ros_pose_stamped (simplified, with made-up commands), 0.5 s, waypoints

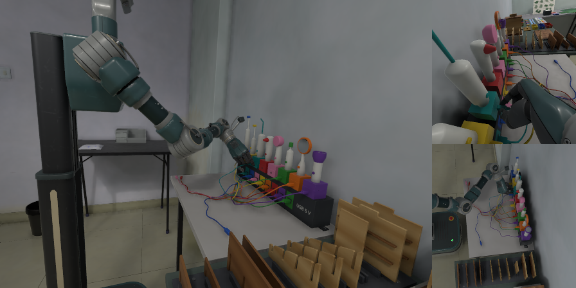R 645 -5 116, 67 1 -75, -14 -98 -13, 0, tips 12 39 122, 16 58 126, 7 45 63, -10 43 56, -22 42 51. Base. Camera 154 -820 355, 35 92 -17, 94 -34 6
pose: {position: {x: 0.6451, y: -0.0046, z: 0.1164}, orientation: {x: -0.930, y: 0.089, z: -0.354, w: 0.038}}
gripper: {position: 0.0000}
thumb: {thumb_x: 0.0118, thumb_y: 0.0390, thumb_z: 0.1220}
index: {index_x: 0.0156, index_y: 0.0581, index_z: 0.1264}
middle: {middle_x: 0.0066, middle_y: 0.0446, middle_z: 0.0633}
ring: {ring_x: -0.0101, ring_y: 0.0433, ring_z: 0.0560}
little: {little_x: -0.0218, little_y: 0.0420, little_z: 0.0513}
base: {forward: 0.0000, left: 0.0000, turn_left: 0.000}

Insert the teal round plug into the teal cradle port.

pose: {position: {x: 0.6422, y: -0.0095, z: 0.1156}, orientation: {x: -0.929, y: 0.086, z: -0.358, w: 0.041}}
thumb: {thumb_x: 0.0119, thumb_y: 0.0369, thumb_z: 0.1221}
index: {index_x: 0.0157, index_y: 0.0593, index_z: 0.1263}
middle: {middle_x: 0.0066, middle_y: 0.0445, middle_z: 0.0631}
ring: {ring_x: -0.0103, ring_y: 0.0426, ring_z: 0.0560}
little: {little_x: -0.0214, little_y: 0.0421, little_z: 0.0515}
base: {forward: 0.0010, left: 0.0003, turn_left: 0.002}
